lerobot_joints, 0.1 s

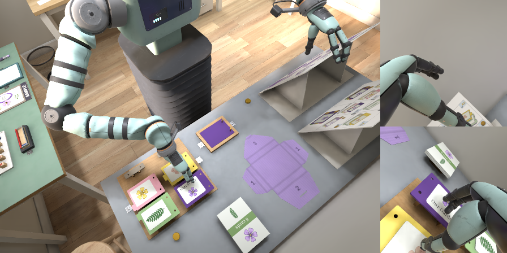R joints 32 56 -56 109 37 -70 89, 461 -236 71, 4 0 -100, 100 0 4, 62, tips 12 4 104, 17 87 105, 4 69 105. L joints 45 57 -21 125 63 -93 75, 525 209 391, 43 -6 -90, -89 14 -43, 81, tips 13 10 103, 18 -89 104, 3 -89 105. Torso joints 311. Base. Camera 714 -304 819, -45 22 -86, 57 82 -9
{"right_j1.pos": 32.4, "right_j2.pos": 56.3, "right_j3.pos": -56.2, "right_j4.pos": 109.4, "right_j5.pos": 36.8, "right_j6.pos": -69.8, "right_j7.pos": 88.6, "right_grip.pos": 77, "right_thumb_x.pos": 12.5, "right_thumb_y.pos": 3.5, "right_thumb_z.pos": 104.4, "right_index_x.pos": 17.4, "right_index_y.pos": 86.7, "right_index_z.pos": 105.1, "right_middle_x.pos": 3.6, "right_middle_y.pos": 69.1, "right_middle_z.pos": 105.2, "left_j1.pos": 45.5, "left_j2.pos": 56.8, "left_j3.pos": -21.2, "left_j4.pos": 125.1, "left_j5.pos": 62.9, "left_j6.pos": -92.7, "left_j7.pos": 74.6, "left_grip.pos": 100, "left_thumb_x.pos": 12.7, "left_thumb_y.pos": 10.3, "left_thumb_z.pos": 103.3, "left_index_x.pos": 17.8, "left_index_y.pos": -89.0, "left_index_z.pos": 104.3, "left_middle_x.pos": 3.4, "left_middle_y.pos": -89.5, "left_middle_z.pos": 105.3, "t1.pos": 311.2, "forward.pos": 0.0, "left.pos": 0.0, "turn_left.pos": 0.0}

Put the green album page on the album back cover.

{"right_j1.pos": 32.4, "right_j2.pos": 56.3, "right_j3.pos": -56.2, "right_j4.pos": 109.4, "right_j5.pos": 36.9, "right_j6.pos": -69.7, "right_j7.pos": 88.5, "right_grip.pos": 69, "right_thumb_x.pos": 12.5, "right_thumb_y.pos": 8.5, "right_thumb_z.pos": 104.4, "right_index_x.pos": 17.3, "right_index_y.pos": 87.1, "right_index_z.pos": 105.0, "right_middle_x.pos": 3.6, "right_middle_y.pos": 64.1, "right_middle_z.pos": 105.2, "left_j1.pos": 45.5, "left_j2.pos": 56.8, "left_j3.pos": -21.2, "left_j4.pos": 125.1, "left_j5.pos": 62.9, "left_j6.pos": -92.7, "left_j7.pos": 74.6, "left_grip.pos": 100, "left_thumb_x.pos": 12.7, "left_thumb_y.pos": 10.2, "left_thumb_z.pos": 103.3, "left_index_x.pos": 17.8, "left_index_y.pos": -89.0, "left_index_z.pos": 104.3, "left_middle_x.pos": 3.4, "left_middle_y.pos": -89.4, "left_middle_z.pos": 105.3, "t1.pos": 311.3, "forward.pos": 0.2, "left.pos": 0.2, "turn_left.pos": 0.0}
